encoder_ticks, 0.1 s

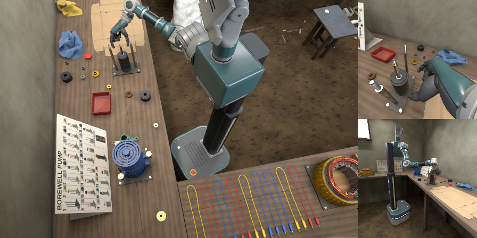R joints -19 39 67 73 77 -90 -31, 255 -607 950, 15 48 -86, 96 -29 0, 44, tips 15 7 124, 15 87 125, 7 44 73, -10 41 63, -21 39 56. Torso joints 814. Base. Camera 466 403 2036, -23 -37 -90, -87 48 3
1836,2486,2815,2880,2927,1025,1697,44,15,7,124,15,87,125,7,44,73,-10,41,63,-21,39,56,814,0,0,2048

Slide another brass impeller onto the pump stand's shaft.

1836,2491,2817,2871,2928,1025,1692,43,15,7,124,15,87,125,7,44,74,-10,41,65,-21,39,58,814,0,0,2048
